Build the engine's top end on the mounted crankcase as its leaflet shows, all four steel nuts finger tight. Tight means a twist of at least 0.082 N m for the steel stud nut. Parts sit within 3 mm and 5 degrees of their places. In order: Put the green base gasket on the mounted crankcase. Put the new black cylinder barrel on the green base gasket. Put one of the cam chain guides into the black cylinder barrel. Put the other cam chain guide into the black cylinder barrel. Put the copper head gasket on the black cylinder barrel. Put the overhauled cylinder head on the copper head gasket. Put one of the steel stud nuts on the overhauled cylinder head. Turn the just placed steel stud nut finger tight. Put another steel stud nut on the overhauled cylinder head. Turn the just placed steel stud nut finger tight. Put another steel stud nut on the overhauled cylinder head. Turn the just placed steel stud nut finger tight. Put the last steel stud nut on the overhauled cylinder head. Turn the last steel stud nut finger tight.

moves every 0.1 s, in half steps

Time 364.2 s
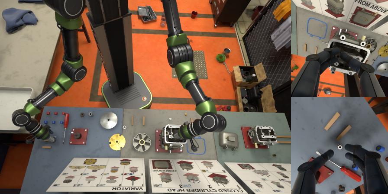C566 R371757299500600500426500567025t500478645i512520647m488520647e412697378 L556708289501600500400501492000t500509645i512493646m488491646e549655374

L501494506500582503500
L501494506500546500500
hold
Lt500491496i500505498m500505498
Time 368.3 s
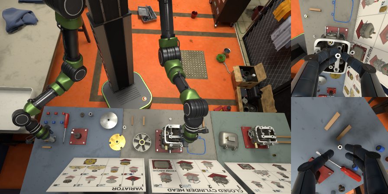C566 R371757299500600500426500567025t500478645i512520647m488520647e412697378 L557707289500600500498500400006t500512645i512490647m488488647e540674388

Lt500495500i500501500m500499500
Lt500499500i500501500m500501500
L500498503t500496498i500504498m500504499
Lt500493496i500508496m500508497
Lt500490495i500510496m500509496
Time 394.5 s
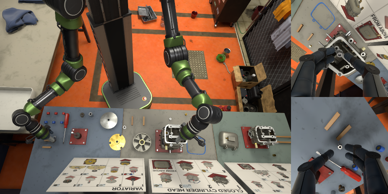C566 R371757299500600500426500567025t500478645i512520647m488520647e412697378 L556707290500600501428501431021t500519646i512481647m488481647e547667382

L501498496497382500500
L503500497498382499500
L504498495498390499500
L503498497497422500500
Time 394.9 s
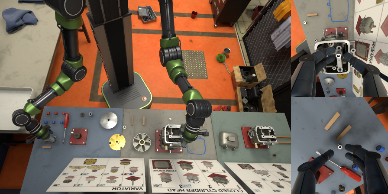C566 R371757299500600500426500567025t500478645i512520647m488520647e412697378 L557707289500600501487501401021t500519646i512481647m488481647e542674387

hold
L500498503498486499500
hold
hold
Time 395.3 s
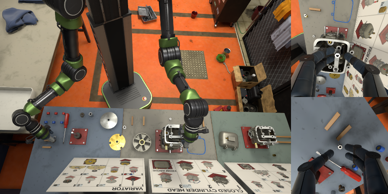C566 R371757299500600500426500567025t500478645i512520647m488520647e412697378 L557707288500600500498500400021t500519646i512481647m488481647e540674388

hold
hold
hold
L500500503
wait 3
Lt500495500i500504500m500505500
L501500506i500505500m500506500
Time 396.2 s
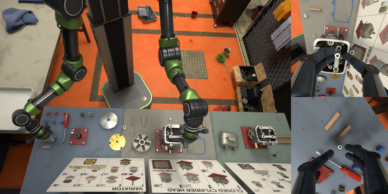C566 R371757299500600500426500567025t500478645i512520647m488520647e412697378 L557707288500600500498500400017t500517646i512483647m488483647e540674388

Lt500495500i500505500m500506500
L501500506500508500500t500495500i500505500m500506500
L500498503502542501500t500495500i500505500m500506500
L499498504502580501500t500495500i500505500m500506500
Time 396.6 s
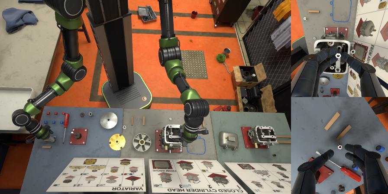C566 R371757299500600500426500567025t500478645i512520647m488520647e412697378 L556708289500600501485501401006t500512646i512488647m488490647e541674388

L499498504500608500500t500499500i500505500m500504500
L497498503499618502500i500506500m500501499
L499498504499622502500t500494497i500503498m500503498
L497496503499622502500t500491496i500504497m500506497
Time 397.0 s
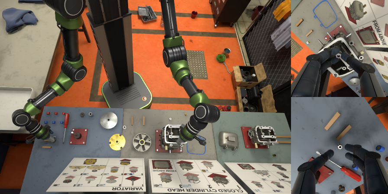C566 R371757299500600500426500567025t500478645i512520647m488520647e412697378 L556708289501600501425501434002t500511646i512491647m488492647e546669383

L499496504500622503500t500488495i500507496m500509496
L501496506500622503500
L503496505500620503500
L502496507500614503500
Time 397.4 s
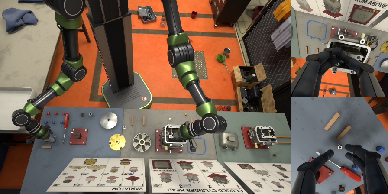C566 R371757299500600500426500567025t500478645i512520647m488520647e412697378 L556708289501600500400501500000t500507644i512494645m488497644e549655374

L502496507500582503500
L502494507500546500500
L503496505
hold
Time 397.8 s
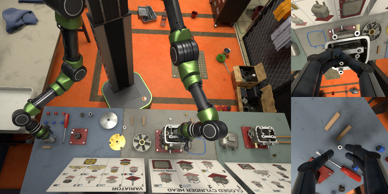C566 R371757299500600500426500567025t500478645i512520647m488520647e413697378 L555708290500600500404500528000t500507644i512497644m488498644e550643368

L505496504
hold
hold
L502498504500500500500
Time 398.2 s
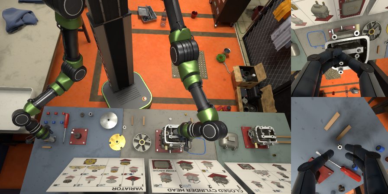C566 R371757299500600500426500567025t500478645i512520647m488520647e413697378 L555708290500600500404500529000t500507644i512497644m488497645e550643368

hold
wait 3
Lt500497498i500497501m500499500
Lt500506500i500490502m500491501
Lt500511501i500486503m500486502
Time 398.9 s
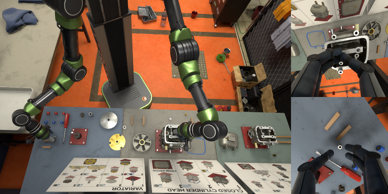C566 R371757299500600500426500567025t500478645i512520647m488520647e413697378 L555708290500600500404499529000t500508644i512497644m488496645e550642368

Lt500512501i500484503m500485502
Lt500507501i500483504m500484503
Li500483504m500484503
Li500482504m500483504
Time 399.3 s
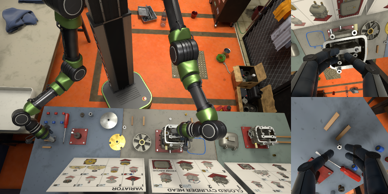C566 R371757299500600500426500568025t500478645i512520647m488520647e412697378 L554707290499600500404499530011t500519645i512491643m488490644e550643368

L510502500498488499500i500481505m500483504
L514502499500456497500i500480505m500482505
L515502497500422497500i500479505m500481505
L518502497500394497500i500478506m500480505
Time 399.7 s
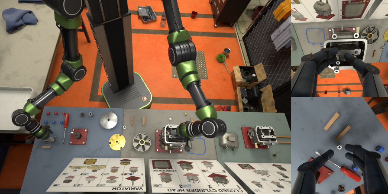C566 R371757299500600500426500567025t500478645i512520647m488520647e413697378 L555707289501600500400501509020t500519645i512481646m488482646e550649371

L510504500499382502500i500491503m500489503
L500496503499378502500i500507499m500506499
L495496503497378500500i500512498m500511498
L496496502497378500500i500510498m500510498
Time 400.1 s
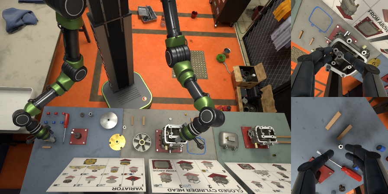C566 R372757299500600500426500567025t500478645i512520647m488520647e413697378 L557708289500600501419501442025t500519645i512477648m488477648e547665381

L500498500497378500500m500506499
L503498500497378500500i500503499
L503498500498384499500
L502498501498416499500
